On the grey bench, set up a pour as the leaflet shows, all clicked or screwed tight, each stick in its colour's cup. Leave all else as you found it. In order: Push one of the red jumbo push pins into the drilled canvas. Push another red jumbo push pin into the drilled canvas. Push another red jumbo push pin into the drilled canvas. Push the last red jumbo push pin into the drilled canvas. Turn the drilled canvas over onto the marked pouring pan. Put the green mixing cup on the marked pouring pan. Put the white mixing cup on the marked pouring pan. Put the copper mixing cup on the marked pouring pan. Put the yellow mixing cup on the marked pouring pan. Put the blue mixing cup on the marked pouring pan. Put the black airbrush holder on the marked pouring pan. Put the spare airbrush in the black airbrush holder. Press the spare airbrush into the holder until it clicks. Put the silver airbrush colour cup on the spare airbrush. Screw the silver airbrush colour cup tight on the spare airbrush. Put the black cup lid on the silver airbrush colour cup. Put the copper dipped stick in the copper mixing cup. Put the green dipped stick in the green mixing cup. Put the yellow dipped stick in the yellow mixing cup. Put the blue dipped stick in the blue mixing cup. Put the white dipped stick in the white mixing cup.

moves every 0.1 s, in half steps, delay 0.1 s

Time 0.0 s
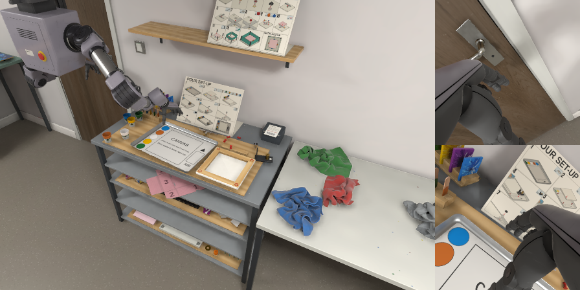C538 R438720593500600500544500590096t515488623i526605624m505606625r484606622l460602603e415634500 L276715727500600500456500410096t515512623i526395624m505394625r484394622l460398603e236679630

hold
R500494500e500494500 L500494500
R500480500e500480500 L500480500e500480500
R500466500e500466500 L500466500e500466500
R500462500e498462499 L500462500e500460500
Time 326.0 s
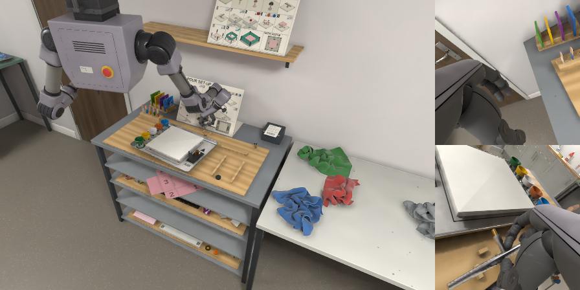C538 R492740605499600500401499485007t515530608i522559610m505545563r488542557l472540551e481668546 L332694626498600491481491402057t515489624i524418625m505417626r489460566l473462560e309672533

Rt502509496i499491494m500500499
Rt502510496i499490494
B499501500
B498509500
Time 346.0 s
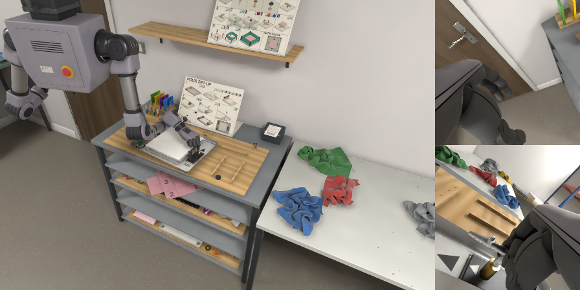C538 R481739546528594480576466445000t521544580i521550626m505544575r489540566l473537560e420677498 L295694625498600491481491402057t515489624i524418625m505417626r489460566l473462560e272672532

Ri499492497
R496508500i499491497
R498508499
R499508497i499490496
R500508496t499500501
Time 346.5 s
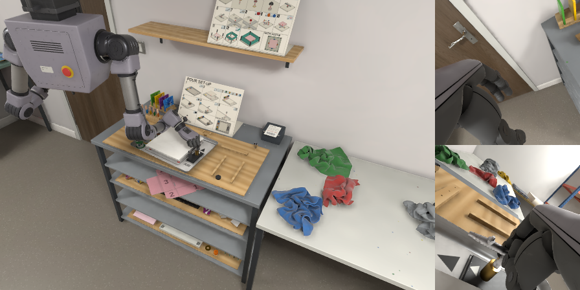C538 R481739546528594480576465445000t521544580i521550625m505544575r489540566l473537560e420677498 L295694625498600491481491402057t515489624i524418625m505417626r489460566l473462560e272672532

Ri499489496
hold
R496510500t500500501i499489496
R493508501
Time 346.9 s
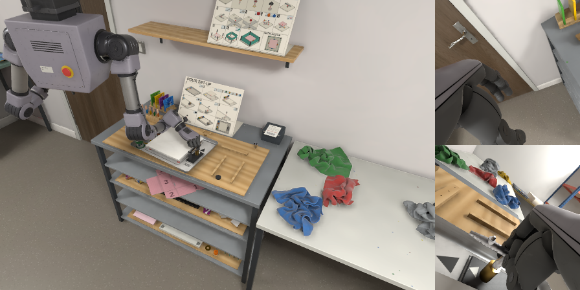C538 R482739546528594480576465445000t521544580i521549625m505544575r489540566l473537560e421677498 L295694625498600491481491402057t515489624i524418625m505417626r489460566l473462560e272672532

R492508503i499489495
R492510503i499488495
R492510503
R489510503
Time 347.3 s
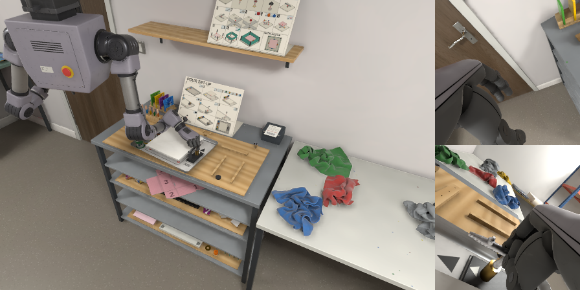C538 R481739546528594480576465445000t521544580i521550625m505544575r489540566l473537560e420677498 L295694625498600491481491402057t515489624i524418625m505417626r489460566l473462560e272672532

Ri499487494
Ri499486494
R494510499
R496510498
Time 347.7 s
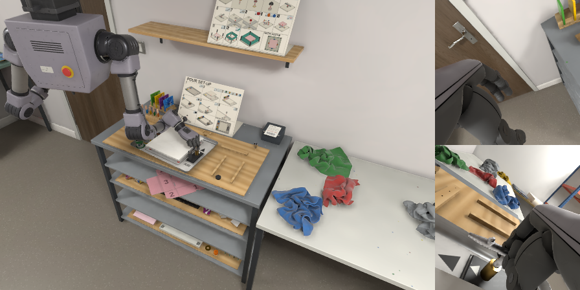C538 R481739547529594480576465445000t521543580i521550626m505544575r489540566l473537560e420677499 L295694625498600491481491402057t515489624i524418625m505417626r489460566l473462560e272672532

Rt501501501i499485494
R496510498i499485493
Ri499484493
hold
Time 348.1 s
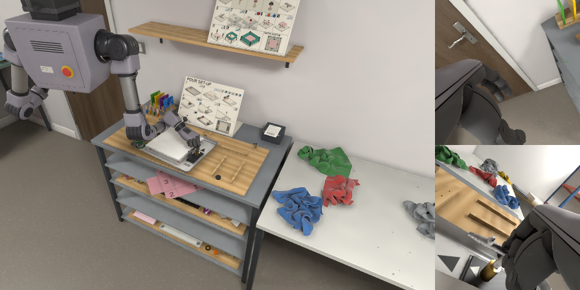C538 R481739546528594480576465445000t521544580i520548625m505544575r489540566l473537560e420677498 L295694625498600491481491402057t515489624i524418625m505417626r489460566l473462560e272672532

Ri499485493
hold
hold
R494512499i499485493
Ri499484493
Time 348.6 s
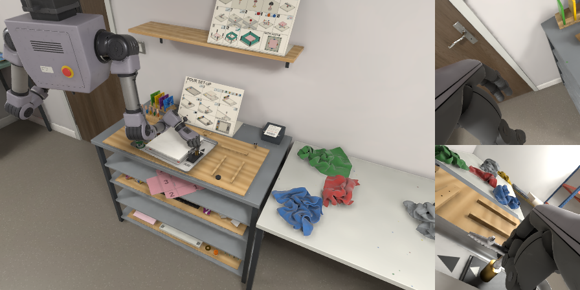C538 R481739546528594480576465445000t521544580i520548625m505544575r489540566l473537560e420677498 L295694625498600491481491402057t515489624i524418625m505417626r489460566l473462560e272672532

R495512502t500500502
R496512503
R496512503
R496512503t499500502
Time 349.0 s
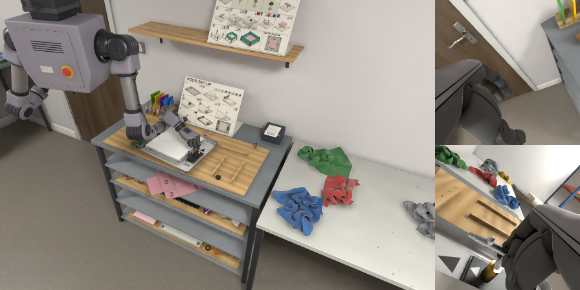C538 R482739547528594480576465445000t521544580i520548625m505544575r489540566l473537560e420677499 L295694625498600491481491402057t515489624i524418625m505417626r489460566l473462560e272672532

R495512502i499483492
R494512499
R493512496
R491512495
